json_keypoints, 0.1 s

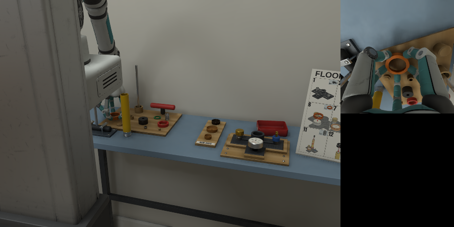R 655 162 793, 0 0 -100, 25 -97 0, 53, tips 0 -34 147, 33 -11 147, 21 28 146, -20 28 146, -32 -10 147. Base. Camera -592 -443 1356, 89 26 -38, 27 -96 -2
{"arm": {"points": [655.6, 162.7, 913.2, 646.0, 197.6, 793.1, 664.3, 127.2, 793.2], "thumb": [0.0, -34.4, 146.6], "index": [33.3, -10.6, 146.8], "middle": [20.5, 27.9, 146.4], "ring": [-19.9, 27.7, 146.3], "little": [-32.2, -10.1, 146.7]}, "base": [0.0, 0.0, 0.000]}

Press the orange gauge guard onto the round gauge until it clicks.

{"arm": {"points": [655.7, 144.7, 939.9, 648.1, 171.8, 819.8, 662.5, 117.1, 819.9], "thumb": [0.0, -16.0, 138.6], "index": [7.4, -2.6, 133.8], "middle": [4.7, 6.3, 134.7], "ring": [-5.2, 7.1, 134.7], "little": [-6.7, -2.3, 134.2]}}
